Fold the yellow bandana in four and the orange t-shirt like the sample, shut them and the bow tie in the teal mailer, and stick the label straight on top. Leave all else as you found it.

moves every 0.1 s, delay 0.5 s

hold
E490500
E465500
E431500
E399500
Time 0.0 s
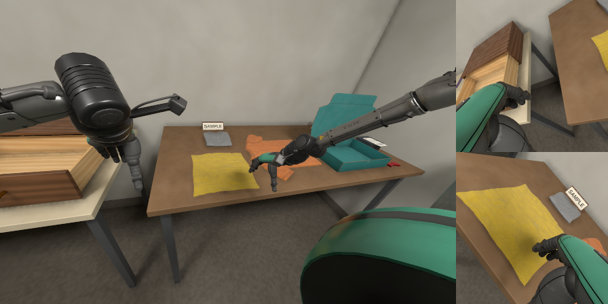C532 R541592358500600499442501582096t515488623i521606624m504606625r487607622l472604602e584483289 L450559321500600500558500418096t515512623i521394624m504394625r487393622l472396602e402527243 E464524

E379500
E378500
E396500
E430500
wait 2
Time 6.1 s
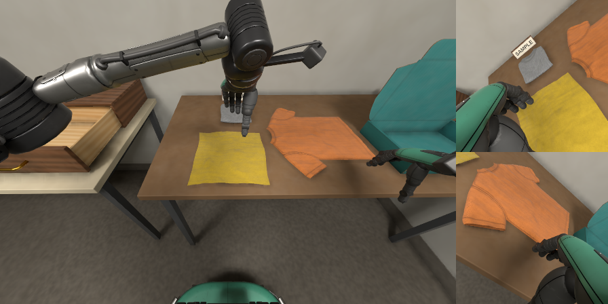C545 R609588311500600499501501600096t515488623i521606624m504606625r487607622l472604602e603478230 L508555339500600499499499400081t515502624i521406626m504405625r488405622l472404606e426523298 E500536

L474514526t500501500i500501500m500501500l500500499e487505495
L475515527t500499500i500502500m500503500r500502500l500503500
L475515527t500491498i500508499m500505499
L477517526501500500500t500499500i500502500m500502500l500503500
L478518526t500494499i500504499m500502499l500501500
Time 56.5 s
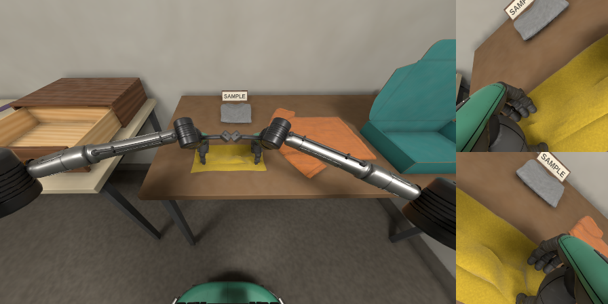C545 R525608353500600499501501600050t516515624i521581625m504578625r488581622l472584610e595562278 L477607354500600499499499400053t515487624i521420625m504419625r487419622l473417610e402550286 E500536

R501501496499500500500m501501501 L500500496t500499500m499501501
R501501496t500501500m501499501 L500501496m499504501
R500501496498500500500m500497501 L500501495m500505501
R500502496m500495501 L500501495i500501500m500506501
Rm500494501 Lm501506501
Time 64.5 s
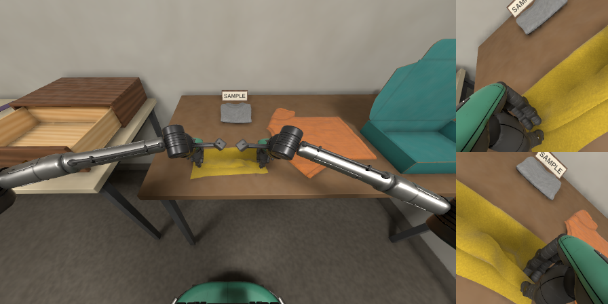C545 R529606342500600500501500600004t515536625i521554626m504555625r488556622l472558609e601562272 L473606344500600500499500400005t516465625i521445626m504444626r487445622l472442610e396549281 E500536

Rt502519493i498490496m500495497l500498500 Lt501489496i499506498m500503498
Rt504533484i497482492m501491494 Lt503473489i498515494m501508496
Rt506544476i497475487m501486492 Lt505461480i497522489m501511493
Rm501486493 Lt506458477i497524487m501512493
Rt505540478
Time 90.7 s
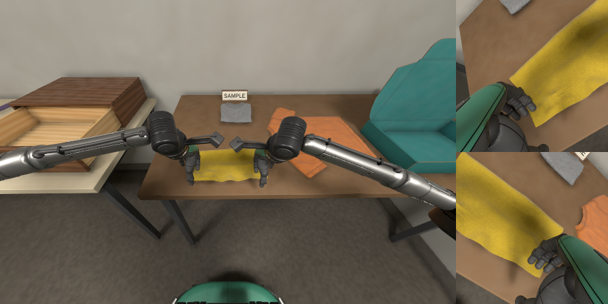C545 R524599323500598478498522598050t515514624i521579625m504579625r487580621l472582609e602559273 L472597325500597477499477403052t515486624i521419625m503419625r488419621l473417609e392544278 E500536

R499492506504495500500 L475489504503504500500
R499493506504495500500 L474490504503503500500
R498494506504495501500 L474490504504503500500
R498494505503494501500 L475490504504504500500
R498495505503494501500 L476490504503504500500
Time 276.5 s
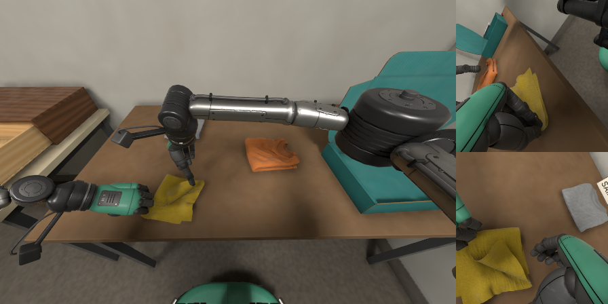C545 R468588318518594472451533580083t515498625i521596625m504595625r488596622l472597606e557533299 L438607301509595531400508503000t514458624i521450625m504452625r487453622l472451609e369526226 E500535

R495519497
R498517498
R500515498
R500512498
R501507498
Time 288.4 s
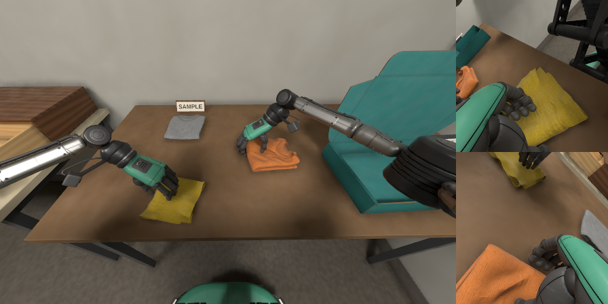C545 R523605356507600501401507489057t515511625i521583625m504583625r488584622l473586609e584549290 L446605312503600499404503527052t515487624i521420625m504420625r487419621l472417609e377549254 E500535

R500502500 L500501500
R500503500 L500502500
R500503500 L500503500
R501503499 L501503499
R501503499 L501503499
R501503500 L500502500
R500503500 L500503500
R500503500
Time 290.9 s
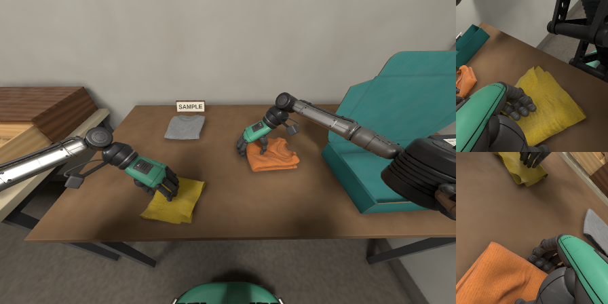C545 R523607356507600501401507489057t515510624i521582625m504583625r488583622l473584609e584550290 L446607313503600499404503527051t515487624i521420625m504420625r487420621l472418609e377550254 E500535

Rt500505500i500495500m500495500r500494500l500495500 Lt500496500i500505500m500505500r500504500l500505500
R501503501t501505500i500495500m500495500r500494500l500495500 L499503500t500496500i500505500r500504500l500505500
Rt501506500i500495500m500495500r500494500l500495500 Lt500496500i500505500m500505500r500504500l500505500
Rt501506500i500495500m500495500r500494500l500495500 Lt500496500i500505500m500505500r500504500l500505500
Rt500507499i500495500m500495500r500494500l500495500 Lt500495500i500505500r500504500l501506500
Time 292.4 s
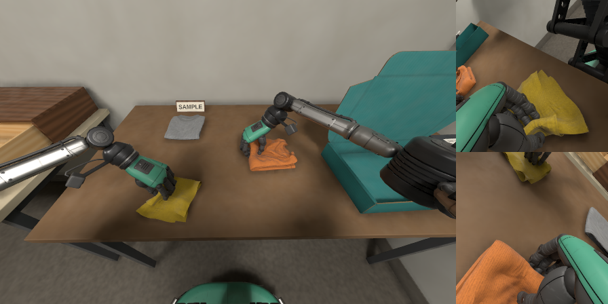C545 R523607356510599502401510489026t514521625i521564626m504559626r488558622l472560609e583549291 L446607312501600499404502527015t516469625i521437626m504441625r487440621l472443609e377550255 E500535

R500502500i500494499m500495499 L499503501t501490497i500507498m500503498r500506500l501499500
Ri500496500 Lt502486496i499510498m500505498r500505500
R501503500i500496500
Ri500496500
Ri500496499 Li500506498l500501500
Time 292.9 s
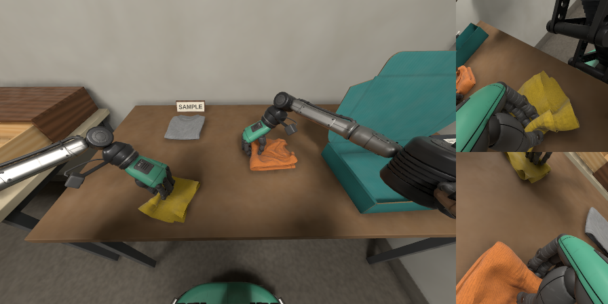C545 R523607356510599502401510489018t515520625i521555625m504551626r488550622l472552609e583549291 L446606312501600499404501527007t514466625i521441626m504446626r487446621l472451610e377549255 E500535

Rt501514498i500499499m500498499 Lt502488496i500506498m501504498r500501500
Rt501518497i500498499m500497499
Rt501521496i500499499m501496498
hold
Ri500499500
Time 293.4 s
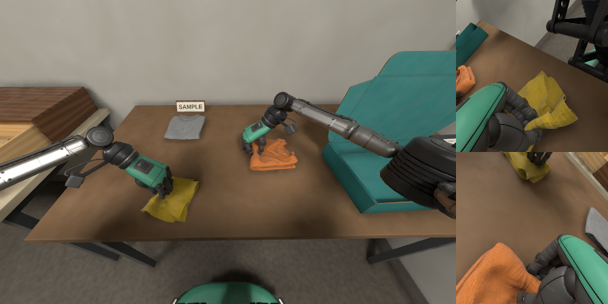C545 R523607356510599502401510489014t515520625i521550625m504548625r488547621l472549609e583549290 L446606313501600499404501527001t514463625i521446626m503447626r487452622l473450610e377550255 E500535

Rt501516497
hold
hold
Ri499496498
Rt501515496
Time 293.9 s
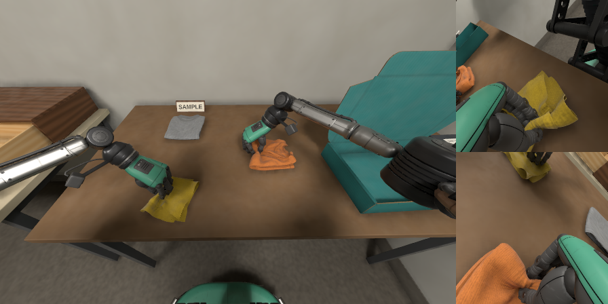C545 R524607356510599502401510489005t515526625i521545624m504547625r488548621l472549609e583549290 L446606313501600500404501527001t515463625i521446626m504447625r487453622l473451610e377550255 E500535

hold
hold
hold
R500502500t501518496i500494498m500495498 L500501500t502484495i499508497m500505498
R500500500t502527491i499489495m500492496 L500499500t503475490i499513495m500508497
R500498500t504535486i499485493m500490495 L500497500t504468485i499517493m500510496
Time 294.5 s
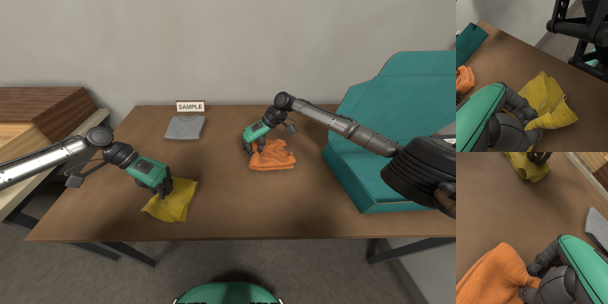C545 R524607356510599502401510489005t515528625i520547624m505548625r488548622l472549609e583549290 L446606313501600500404501527001t515463625i521446626m504447625r487453622l473451610e377550255 E500535

R500496500i499484492 L500495499i499517492
R501493500 L501494499t504468484m501510495
R501492499500500501500t504533486 L502493500501500501500i492514494
R501492499 L502493500t504469485i492512494
R501492500499500501500i498483492 L501493500i493514494
R501492500t503533486 L501493500i496517492
R501493500t503533486 L501494500
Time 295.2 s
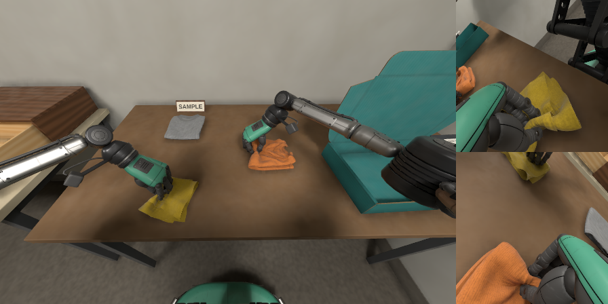C545 R524606356510599501401510489002t515531624i519548625m502548626r488548622l472549609e584549290 L446605312501600499404501527000t515461624i528449625m503448626r487453622l473451610e377549254 E500535

R501495499t503534486 L501495499
R501496500 L501496499
hold
R500499500
hold
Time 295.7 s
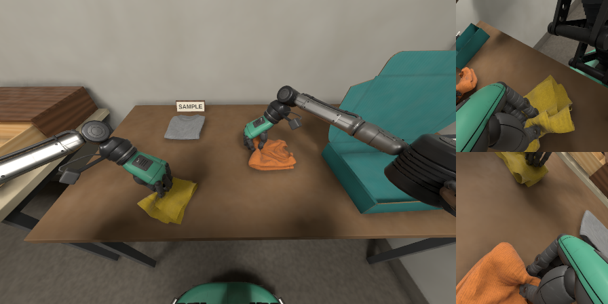C545 R524602356509600501401509489002t516531624i521547625m502548626r488547622l472549609e585548290 L447602312500600500404500527000t514458623i524446626m502447626r487453622l473451610e377548254 E500535

hold
hold
R501497500 L501497500
R502494499 L502495499
R503491499500500501500 L503493499500499500500
R504491499 L503493498
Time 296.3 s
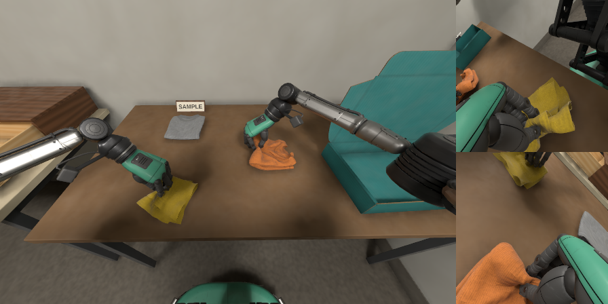C545 R524600356509600500401509489001t516531625i521547625m502548626r488547622l472549609e585547290 L447600312500600500404500527000t514458624i524446626m502447626r487453622l473451610e377548254 E500535

R504490499 L503492499
R503489499 L503492499
R504488499 L504491499500499500500
R505488499 L504491499
R506488499500501501500 L505490499500499500500
R506487499 L505489498500499500500
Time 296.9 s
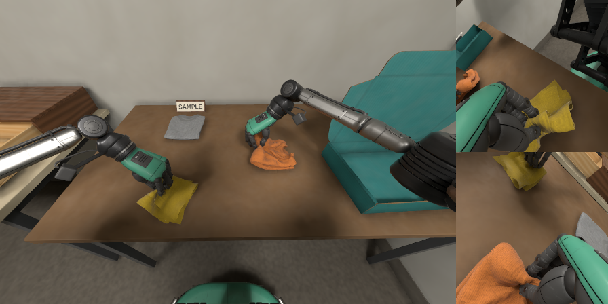C545 R526598356508600500401508489001t516531625i521547625m502548626r488547622l472549609e586546290 L448598312500600500403500526000t514458624i524446626m502447626r487453622l473451610e376548255 E500535

R506486499 L506488498500499500500
R506485499 L505488499
R507485499e506491498 L506488499500499500500
R508485499500501500500 L506487499500498500500
R509485498 L507486499500498500500
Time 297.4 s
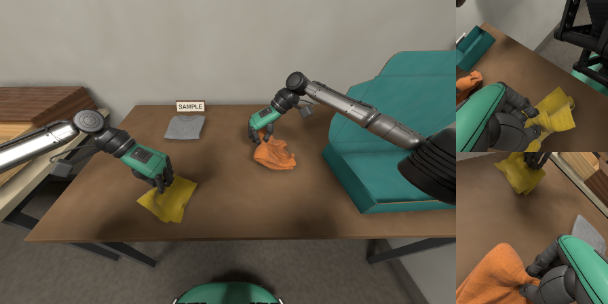C545 R528592355507600501401507489001t516531625i521547625m502548626r488547622l472549609e588544289 L450594311500600500403500525000t514458624i524446626m502447626r487453622l473451610e377547255 E500535

R509485498500501501500 L508486499500498500500
R510485498 L508486499500498500500
R511485498500501501500 L508486499500498500500
R511484498 L508485500500498499500
R511484498500501500500 L508485499500498499500
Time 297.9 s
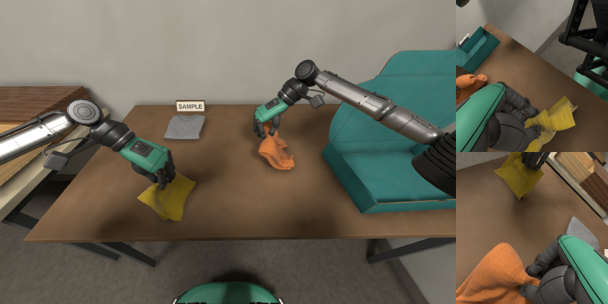C545 R531585355507600501401507490001t515531625i521547625m502548626r488547621l472549609e591541288 L453587310500600500403500523000t514458624i524446626m502447626r487453622l473451610e377546256 E500535

R511484498500501500500 L508485499500498500500e502495505
R511484497500502500500 L508486500500498500500
R511483497 L508485501500497500500
R511484496500501501500 L508486501
R511484495 L508485502500498500500
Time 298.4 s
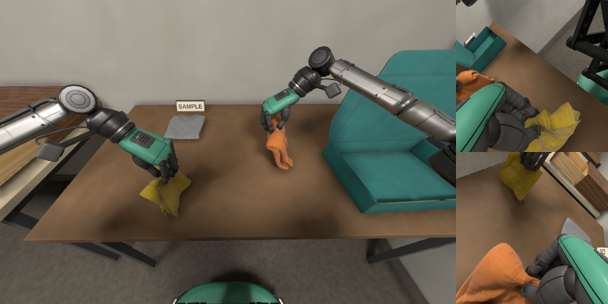C545 R536577354505600501401505491001t516531625i521547625m502548626r488547621l472549609e595538286 L457580310500600500402500519000t514458624i524446626m502447626r487453622l473451610e378545258 E500535

R511484493499501500500 L508485504500497500500
R510484492499501500500 L508485506500497500500
R511484492 L508486506500497500500
R511485491500501501500 L508486506500498500500
R510485490 L507486506500498500500
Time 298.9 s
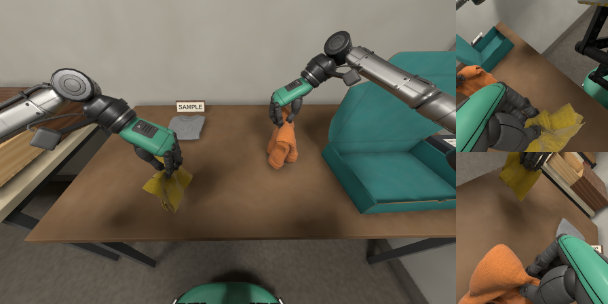C545 R542569353505600501400505494001t515531625i521547625m502548626r488547621l472549609e598536284 L461573310500600500401500515000t514458624i524446626m502447626r487453622l473451610e379544262 E500535

R509486490500501500500 L507487507500498500500
R508486490500501500500 L506488506500497500500
R507488490500501501500e509494492 L506489506
R507488490 L505490506500498500500
R507489489499501501500 L505490506500498500500
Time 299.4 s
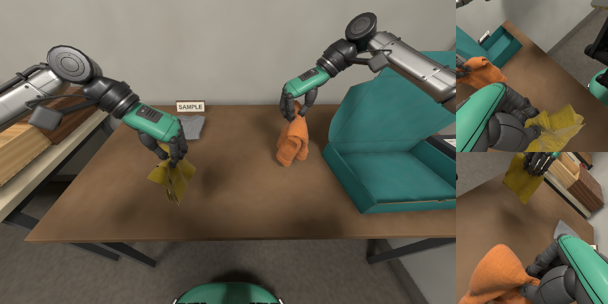C545 R547562349504600500400504495001t515531625i521547625m502548626r488547621l472549609e602534280 L465566313500600500401500511000t514458624i524446626m502447626r487453622l473451610e382543267 E500535

R506489489 L505490505
R505490488500501501500 L505491505500498500500
R505491488 L504492505e503494505
R505491488 L503492505
R505492488500501500500 L503493505501499500500
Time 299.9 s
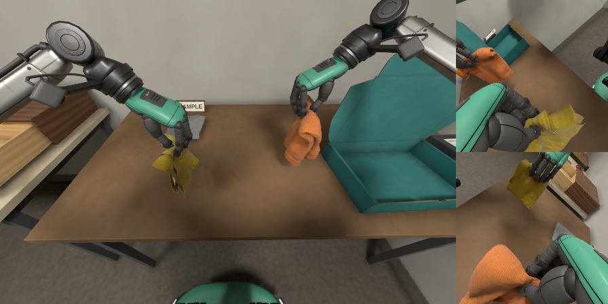C545 R551555344503600500400503497001t515531625i521547625m502548626r488547621l472549609e606531276 L468560316500600499400500507000t514458624i524446626m502447626r487453622l473451610e385542272 E500535

R504492488500501501500 L503493505501498500500
R504493489 L503494504
R503493489 L503494504500499500500
R503494490499501500500 L502495504
R502495490 L502495504500499500500
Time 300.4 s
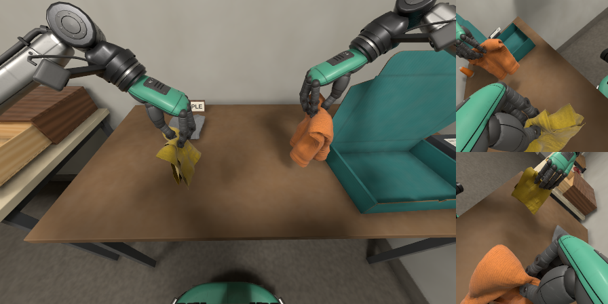C545 R554550338502600500400502498001t515531625i521547625m502548626r488547621l472549609e610531272 L470556319500600499400500505000t514458624i524446626m502447626r487453622l473451610e388540275 E500535

R503495491500501501500 L502496503
R502496491 L502496503500499500500
R502496493 L501497503
R501498496 L500498502500499500500
L500499500
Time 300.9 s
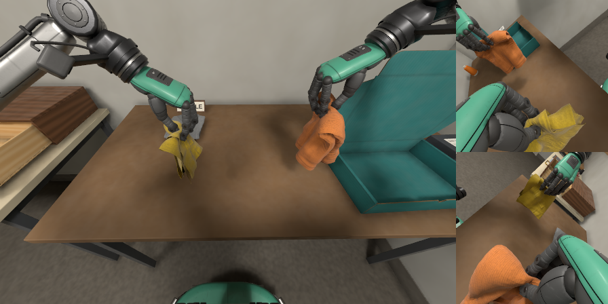C545 R556547332501600500400501499001t515531625i521547625m502548626r488547621l472549609e613530267 L472553322499600500400499502000t514458624i524446626m502447626r487453622l473451610e390539277 E500535

hold
hold
hold
hold
hold
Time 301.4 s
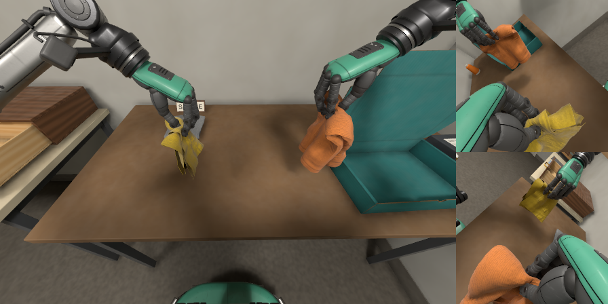C545 R557545329500600500400500500001t515531625i521547625m502548626r488547621l472549609e615530264 L473551323499600500400499501000t514458624i524446626m502447626r487453622l473451610e391539278 E500535

hold
hold
hold
hold
hold
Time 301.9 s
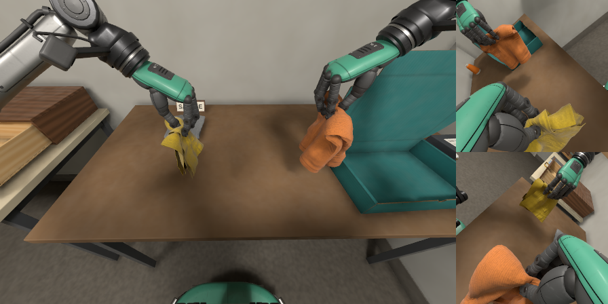C545 R557545329500600500400500500001t515531625i521547625m502548626r488547621l472549609e615530264 L473551323499600500400499501000t514458624i524446626m502447626r487453622l473451610e391538278 E500535

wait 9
E498500
E482499
E453496
E417492
E388489
E374488
E378489
E401491
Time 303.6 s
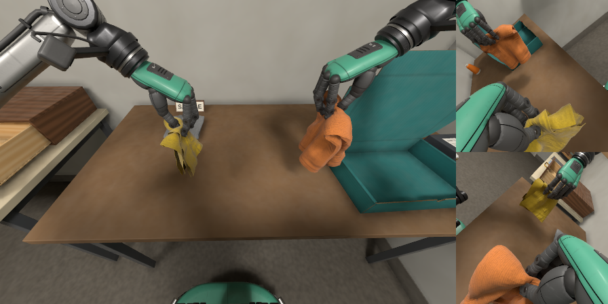C545 R556545329500600500400500499001t515531625i521547625m502548626r488547621l472549609e615530266 L471551323499600500400499499000t514458624i524446626m502447626r487453622l473451610e390538277 E499535

E437494
hold
hold
hold
hold
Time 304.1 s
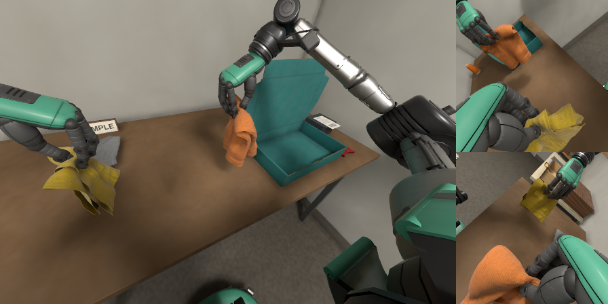C541 R500547344500600500413500450001t515531625i521547625m502548626r488547621l472549609e582532318 L430553297500600500413499451000t514458624i524446626m502447626r487453622l473451610e381540218 E470533

hold
hold
E498499
E481491
E451476
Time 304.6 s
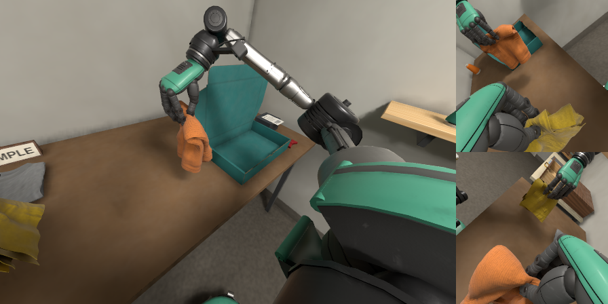C538 R475548342500600500426500433001t515531625i521547625m502548626r488547621l472549609e561533334 L416554281500600500426499433000t514458624i524446626m502447626r487453622l473451610e386541193 E457531

E418459
E394447
E389444
E405452
E437469
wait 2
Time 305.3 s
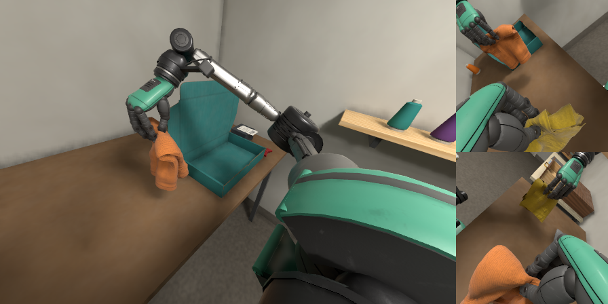C531 R453550334500600500441500419001t515531625i521547625m502548626r488547621l472549609e539535343 L408556262500600499441499420000t514458624i524446626m502447626r487453622l473451610e396544170 E446526

hold
hold
hold
hold
L500500500
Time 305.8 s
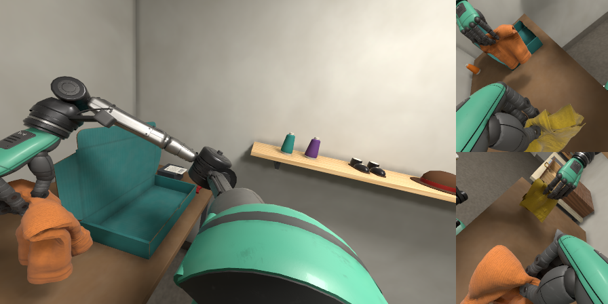C516 R417556307500600500477500403001t515531625i521547625m502548626r488547621l472549609e493541349 L403562224500600499476499403000t514458624i524446626m502447626r487453622l473451610e427549134 E423515

hold
R501500500e502495500 Le502498499
Re504493500 L500500500
Re504492500 L500500500e504494498
R500501500e503493499 Le504494498
Re504491499 Le505492498
Re505488499 Le506490498
Re505487499 Le507489498
R501501500e506486499 L501501500e507487497
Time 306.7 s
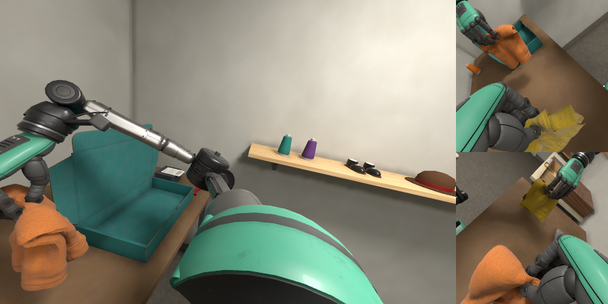C516 R415557307500600500478500403001t515531625i521547625m502548626r488547621l472549609e492541349 L402563223500600499477499403000t514458624i524446626m502447626r487453622l473451610e428550133 E423514

Re506485499 Le508486497
Re506484498 Le508486498
Re505483498 Le508484498
Re505483498 Le508485499
Re504483498 L500501499e508484499
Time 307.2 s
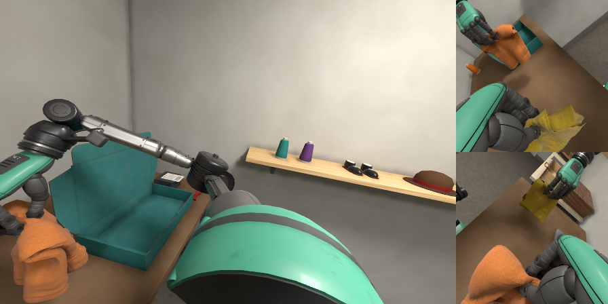C516 R412564307500600500478500403001t515531625i521547625m502548626r488547621l472549609e490542350 L399570224500600499477499403000t514458624i524446626m502447626r487453622l473451610e427552133 E423514

Re504481498 Le508483499
Re504482498 Le507483499
Re503483498 Le506484500
R500500500e503483498 Le506484500
Re503483498 Le506484500
